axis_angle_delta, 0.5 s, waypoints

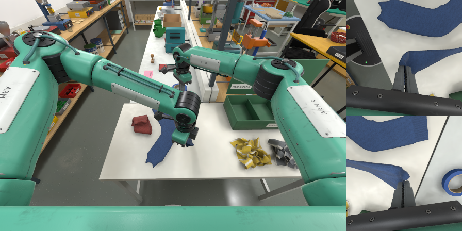R 725 -49 159, -5 -2 -100, 89 45 -5, 3. L 406 -42 159, 5 -2 -100, 89 -45 6, 3. Base. Head 0 49. Camera 135 0 631, 66 0 -75, 0 -100 0

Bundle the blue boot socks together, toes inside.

right position: -0.1 5.5 -0.8; rotation: 0.66 -0.74 -0.12 0.1; gripper: 0.0
left position: -0.2 5.4 -0.8; rotation: 0.87 0.49 0.04 0.2; gripper: 0.6
base: 0.0 0.0 0.0
